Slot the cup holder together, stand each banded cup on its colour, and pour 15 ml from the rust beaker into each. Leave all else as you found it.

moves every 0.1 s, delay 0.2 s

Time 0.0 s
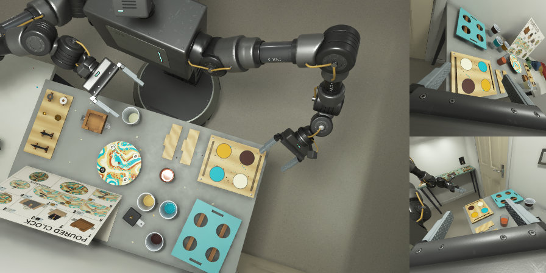C582 R444736306577529444442498419110e330722336 L561794264432550446427456552110e589705333

hold
R500498500 L500498500
R500494500e500494500 L500494500e500494500
R500487500e500487500 L500487500e500487500
R499481500e500481500 L500481501e500481500
R499476501e500477501 L500476501e499477501
R500474501e500475502 L499473500e498475502
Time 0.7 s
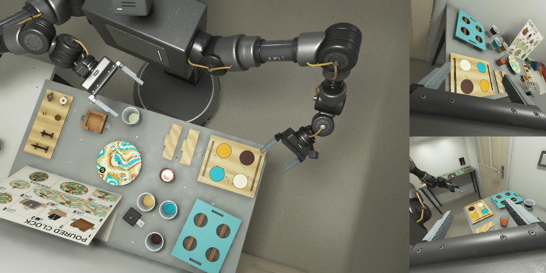C582 R444732305577529444442498419110e330719337 L561790264432550446427456552110e588703334

R500475500e500477501 L499475500e499477501
R500478500e500479500 L500479500e500479500
R500479500e500479500 L500479500e500479500
R500481500e500480500 L500480500e501480500
R500480500e500480499 L500480501e501479500
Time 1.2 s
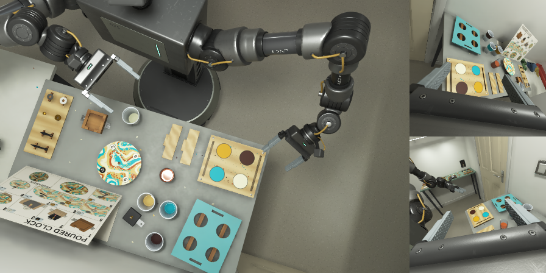C582 R444720306577529444442498419110e330707337 L561777264432550446427456552110e588691334

R500479501e500479499 L500479501e501479499
R500477501e500477500 L500477500e500477500
R500478500e500478500 L500478500e500478500
R499478500e500478500 L500478500e500478500
R499478500e500478500 L500477500e500478500
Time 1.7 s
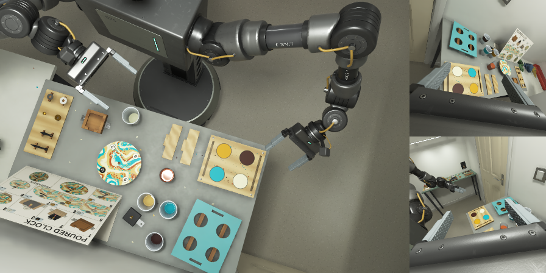C582 R444707306577529444442498419110e330693337 L561765264432550446427456552110e588677334

R500478500e500478500 L500478500e500478500
R500479500e500478500 L499478500e500479500
R500482500e500480499 L499482500e501481499
R500487500e500485498 L500487500e502485497
R500493500e500492498 L500493500e502492498
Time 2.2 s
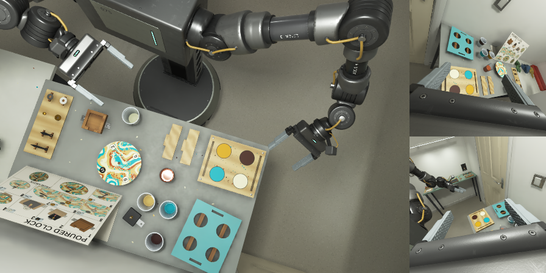C582 R444697306577529444442498419110e330684337 L561754264432550446427456552110e588668334

hold
hold
hold
hold
hold
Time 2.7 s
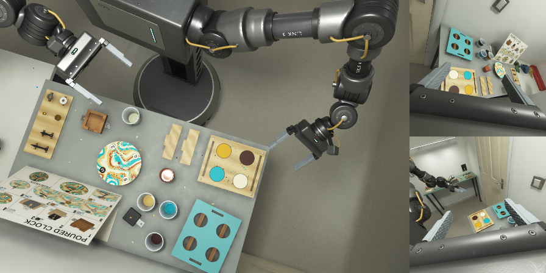C582 R444695305577529444442498419110e330680336 L561752264432550446427456552110e589664333

B500500499
B500500492
B500500481
B500500469
B500500459
R497499501 L497499500 B500500449
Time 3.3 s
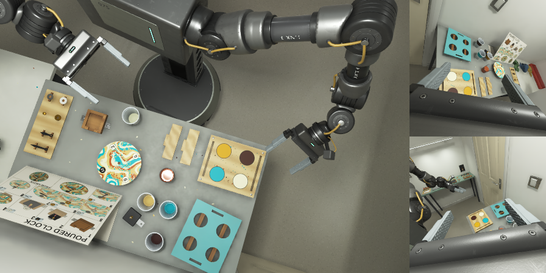C582 R440695306574529440438498422110e327680343 L555752259429550450430456556110e586664327

B500500441
L499500500 B500500435
B500500430
L499499500 B500500426
L499499500 B500500423
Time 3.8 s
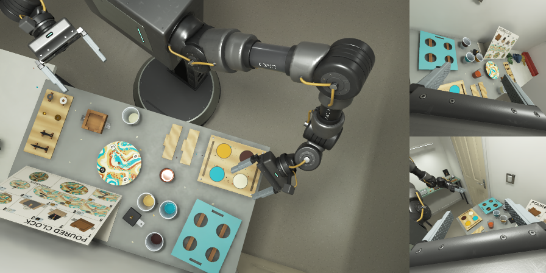C582 R423694312561529426423498436110e321680367 L525752242421550465442456569110e572664305

B500500424
R499500501 B500500424
B500500429
B500500435
B500500442
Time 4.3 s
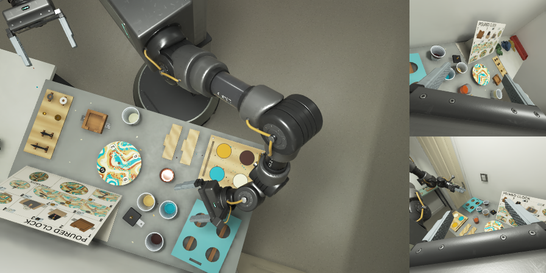C582 R400694327534529411407498464110e321680415 L475752228414550492467456584110e537664271

B500500449
R501500499 L501500500 B500500458
B500500469
L502500500 B500500481
B500500492
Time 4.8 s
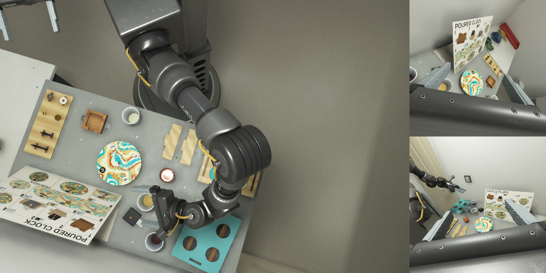C582 R390694337518529406402498480110e327680437 L447752227414550507482456588110e517664260

R502500499 B496500499
B488500501
L502499500 B478500500
B468500500
L505498503 B460500500
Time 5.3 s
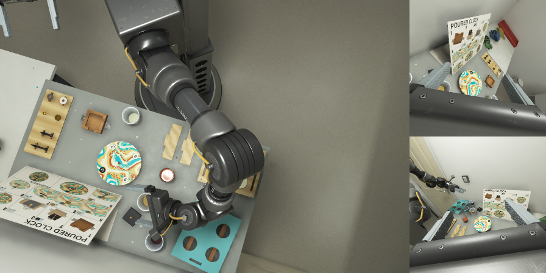C582 R393695340516529406402498482110e333680443 L447752229414550509484456588110e517664260

B453500500
B447500500
B441500500
B436500500
B434500500
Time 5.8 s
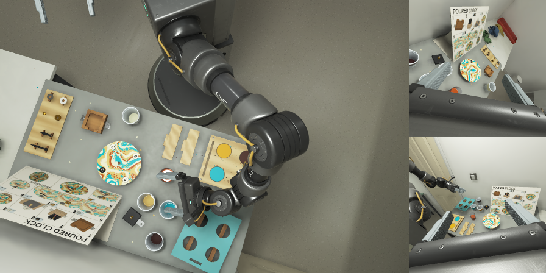C582 R418695350516529406402498482110e358680453 L473752239414550509484456588110e542664270

B433500500
R501499501 B433500499
B434500499
B437500500
B441500500
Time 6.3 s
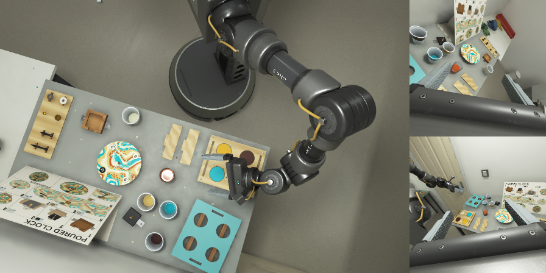C582 R450694364516529406402498483110e386680464 L504752252414550509484456589110e569664281

B446500500
B453500500
B460500500
B469500500
B478500500
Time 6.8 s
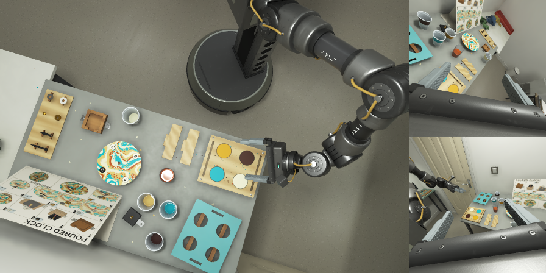C582 R478694375516529406402498483110e415680476 L532752264414550509484456589110e598664293

B487500500
B496500501
B500500508
B501500518
B500500530
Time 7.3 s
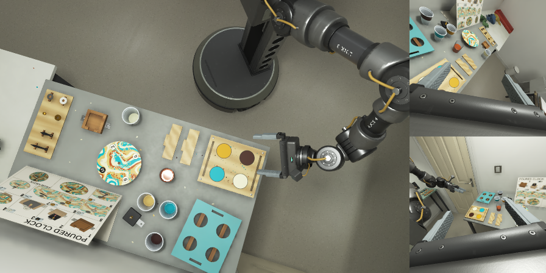C582 R486694378516529406402498482110e425680480 L540752267414550509484456589110e608664297

L504500500 B500500540
R504499500 B500500549
B500500556
L500499500 B500500563
B500500568
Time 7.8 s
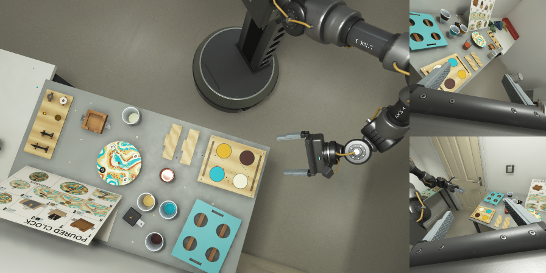C582 R494694368530529409405498468110e419680464 L564752266413550496471456585110e624664305

R500500500 B500500573
L501500501 B500500577
B500500578
B500500578
B500500576
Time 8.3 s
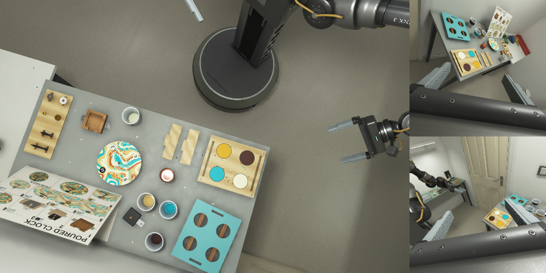C582 R515694353556529422419498441110e415680418 L613752277419550470447456573110e660664334

B500500573
B500500569
B500500563
B500500556
B500500548
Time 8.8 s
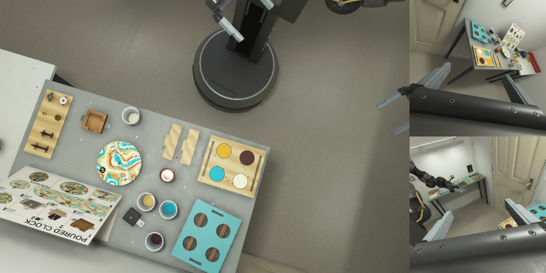C582 R537694345575529440438498422110e423680381 L651752298430550450429456556110e682664367

L499500499 B500500538
B500500528
L498499499 B500500518
R498500500 L498499500 B500500508
L498500499
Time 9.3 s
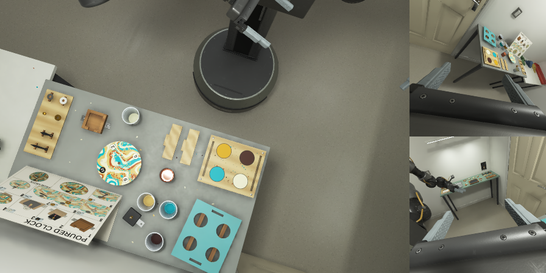C582 R548694344582529451449498414110e431680364 L668752313437550440422456546110e689664385

hold
L499500500
hold
hold
R489497482505506501490 L479502492501504500489
R477496465509511502482 L458504484501508499479
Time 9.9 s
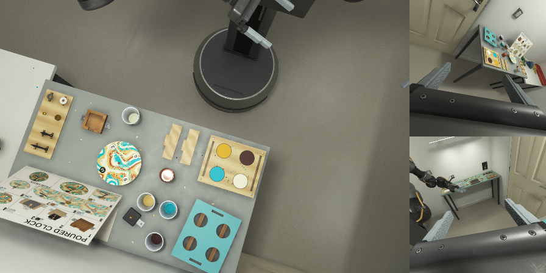C582 R548694344582529451449498414110e431680364 L668752313437550440422456545110e689664385

R470510460510513503500 L448505480501509499500
R469529464509514503479 L448504479502509499469
R471542471507514502500 L448504480502509499500
R475546478506513502495 L449504482502510499487
R477548482505512502500 L450504482501510500500e496508470
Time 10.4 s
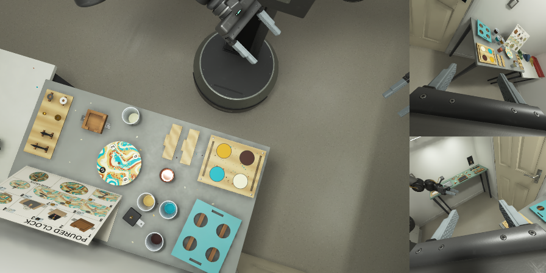C582 R536701327570540441433507426086e427684366 L646754304430552451429456555078e688664372

R478549483504511502496 L450504481501509500489
R478551484503511502500e495527495 L449504480502509499500
R478551485503511502495 L449504480502509499487
R479551487503511501500 L450504481501509499500
R480552488503511502496 L451504481501509500492e487515461
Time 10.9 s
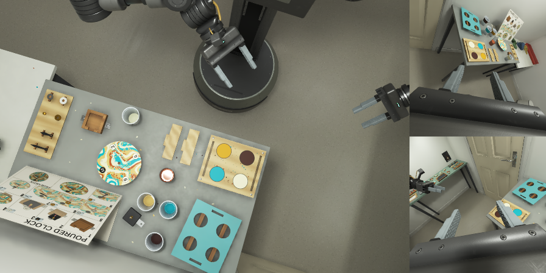C582 R525725319557546432420510441077e424695364 L622756295424554464438455564056e686669359

R480551488502511502500 L452504481502509500500e479510457
R480551487502512502496 L451504481502509499500e471506455
R480553488502512502500 L449504480501509499500e464503455
R480552488502512502500 L449504480501509499500
R480552488501513502500 L450504480501509500500
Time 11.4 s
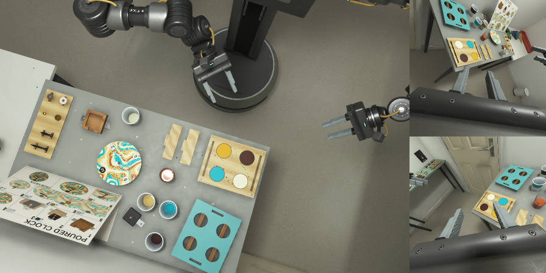C582 R515752312540551424409510459064e424715362 L596759285420556479449453572036e677675338

R480551488501513502500 L450503481501510500500
R481551488501514502500 L450504481502510500500
R480551488501515502500e500547518 L453504482502509499500
R480551488501515502500e501540518 L470503489
R479550487501516502500e503527512
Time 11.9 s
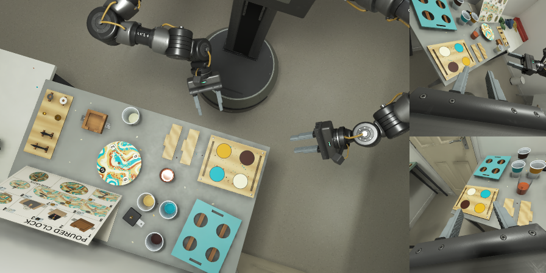C582 R504782304517555418402507484064e425745367 L567761274418557497463451579036e650679314

R480548487501517503500e509512498 L500499500499500501500
R481546486501518503500
R481543484501519503500
R483538485500517503500
R489524491500511502500
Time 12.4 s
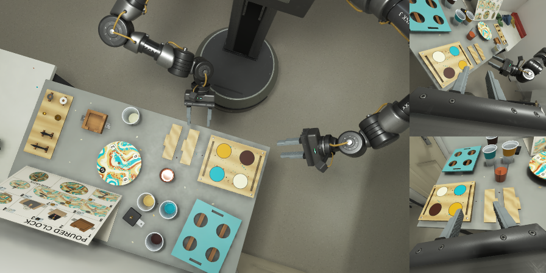C582 R494806298492557418401503511064e428753368 L561762272418557499466452580036e647679312

hold
hold
hold
hold
hold
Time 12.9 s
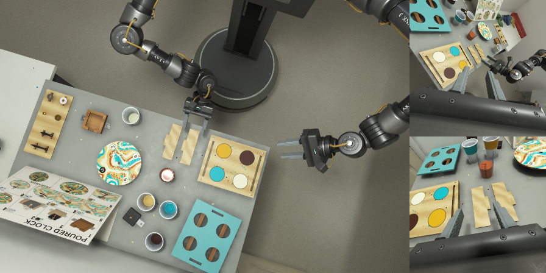C582 R489816294477557421404500528064e435757366 L561762272418557499465452580036e647679312

hold
R500500499 L501500500
L501500500
hold
hold
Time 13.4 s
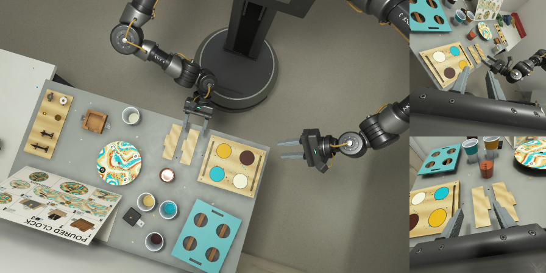C582 R489817294477557421404500528064e435757365 L562762271418557499465452580036e648679312

R499514497
R498528494
R497534492
R499532493500500499500
R499524496
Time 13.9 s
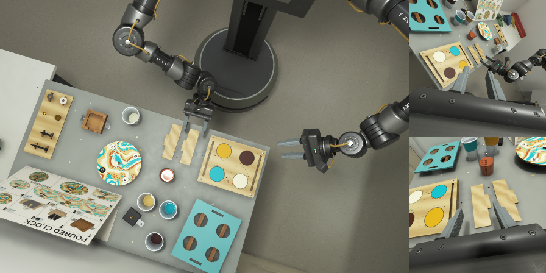C582 R489822292477557421404500528064e437756363 L561762271418557499465452580036e647679312

R499515499
R500510500
R500509500
R500505500
hold
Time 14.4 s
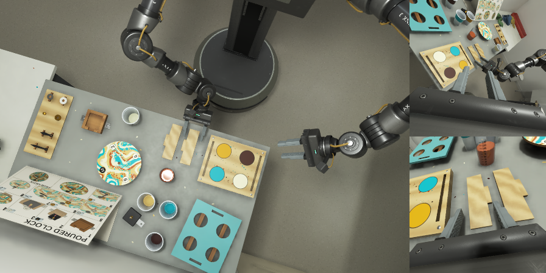C582 R488834290478557421404500528064e443757360 L562762271418557499465452580036e647679312

hold
R500500500500500500460
R500500500500500500460
R500500500500500500460
R500500500500500500460
R500500500500500500460
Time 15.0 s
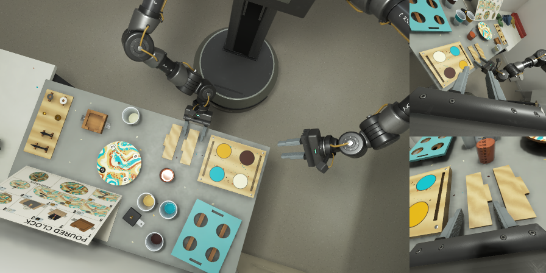C582 R488835290477557421404500528052e443758360 L562762271418557499465452580036e647679312

R500500500500500500490
R500500500500500500490
R500500500500500500490
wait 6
L500499501
hold
hold
hold
R500485500
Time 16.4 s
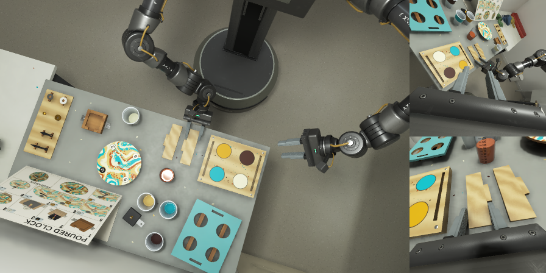C582 R488835290477557421404500528043e443758360 L562762271418557499465452580036e648679312

R500471500
R502466499498496501500
R507469499496491503500
R510474497495486504500
R512479496494484505500e506457479 L500500500
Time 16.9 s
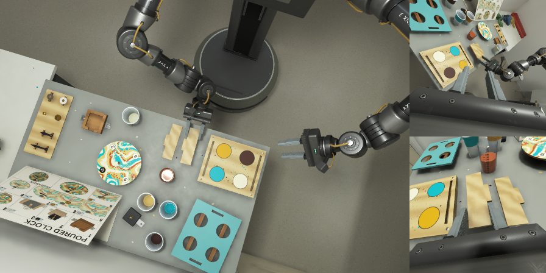C582 R489824290480556419403500524043e439754361 L562762271418557499465452580036e648679312

R511481495493483505500e512460479
R511482496493483505500e513466483
R510482496493483505500e511475488
R510482496493483505500e500491498
R510482495493484505500e491501505
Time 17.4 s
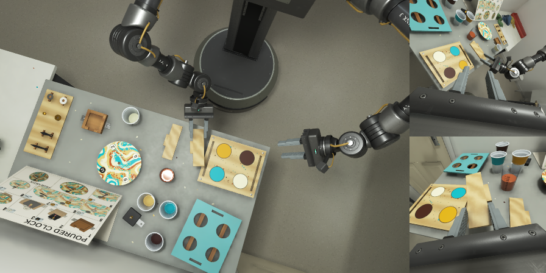C582 R495813288501545411400492495043e443734351 L562762271418557499465451580036e648679312

R510482494492484505500e490502506
R511482494492483505500e491500505
R511482494492483506500e492498504
R511483494492484506500e491498505
R511483494492484505500e490499506
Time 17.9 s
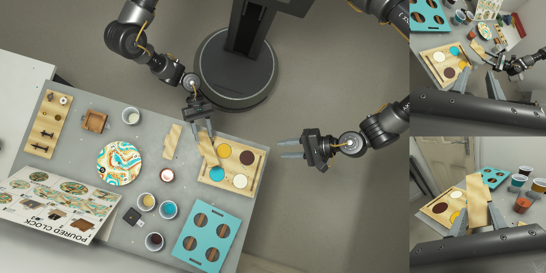C582 R501803285527534410409478465043e439731352 L561762271418557499465452580036e648679312

R511483494492483505500e487499508
R510483494492483506500e488497507
R510484494492484506500e490497506
R511483494492484505500e492497505
R511484493492484505500e495497503
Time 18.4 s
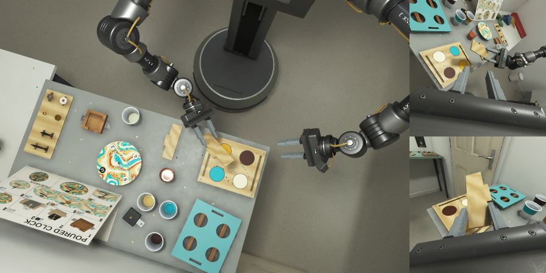C582 R506795282547526416424464446043e434730355 L561762271418557499465452580036e648679312

R511483493492484505500e498497501
R512483493491484506500e498498501
R512484493491484506500e500500500 L499499500
R512484493491484506500e501499499 L497493500e502498502
R512483493491484506500e503498497 L494485499e504496504
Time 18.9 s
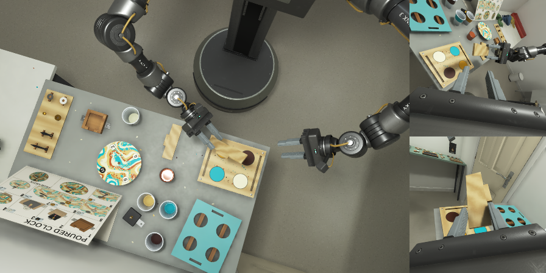C582 R512787278568520429446448434043e432729356 L561762271418557499465452580036e648679312

R513483493491484505500e506498496 L493482498e503494505
R513482493491485505500e508499494 L492480498e499491504
R514482493491485505500e510499494 L492481498e497490503
R514482492490485505500e511499493 L493483499
R515481492490485505500 L495489499
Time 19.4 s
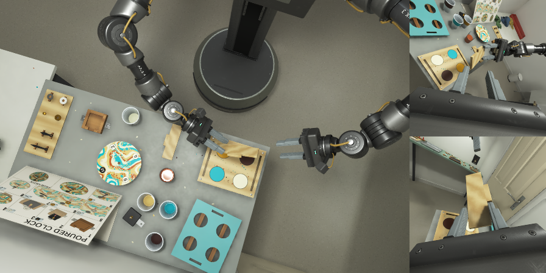C582 R519778274584517448472433432043e434728355 L558754271418557499465452580036e648677314

R517481492490485506500
R519479492490485506500
R520479492490485505500
R522478493489486505500
R522478494489487504500
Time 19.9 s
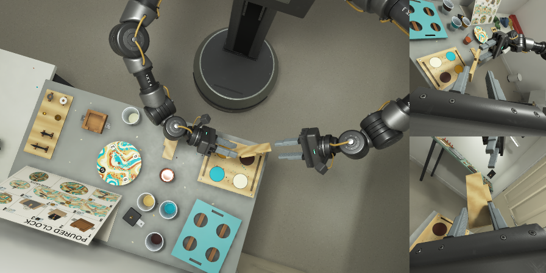C582 R529767270594519473500418442043e447725347 L557750270418557499465452580036e647674315

R514486497493492502500
R505495499498497501500
hold
hold
hold
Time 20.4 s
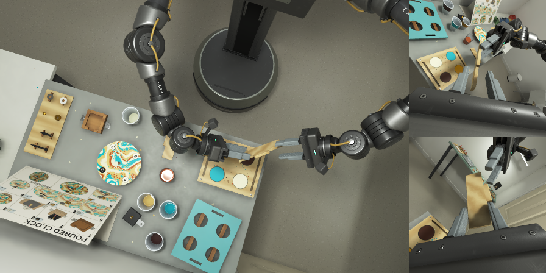C582 R535761268596521483510413452043e455724344 L557750270418557499465451580036e647674315

hold
hold
R500500501
hold
hold
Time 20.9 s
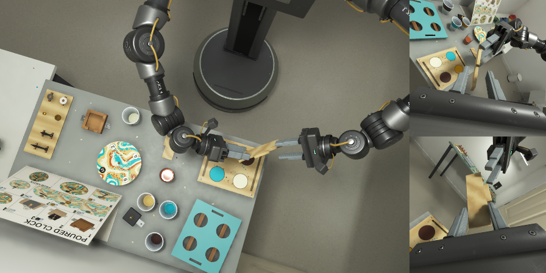C582 R535761268596521483510413451043e455724344 L557750270418557499465451580036e647674315

hold
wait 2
L502499500500499500500
L505497498499498499500
L511495495498498499500
L517493492498497498500
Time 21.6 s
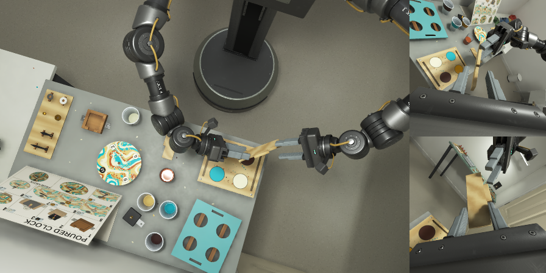C582 R535761268596521483510413451043e455724344 L557750270418557499465451580036e648674315

L524491490497495498500
L530488488496494498500
L536486488496493497500
L540485488496491497500e526493522
L544485489496490497500e529495525
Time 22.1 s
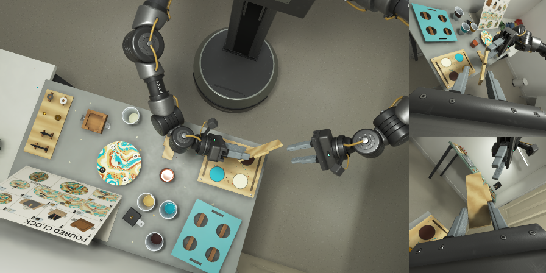C582 R535761268596521483510413451043e455724344 L567746265420559490458456579036e654671320

L547485490496490497500e530497527
L550485492496490498500
L552488496497489499500
L552491499498489499500e533507532
L549494502498490500500e532512531
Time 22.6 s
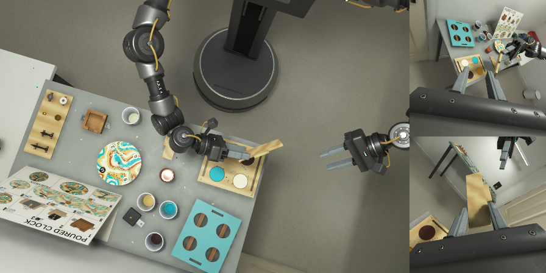C582 R535761268596521483510413451043e455724344 L594738260427561470441465573036e672669337

L545498506499491501500e531517531
L541502509500491501500e530523529
L535506510501493502500e528528526
L529511512502495503500e525533522
L521516513504496504500e521537517
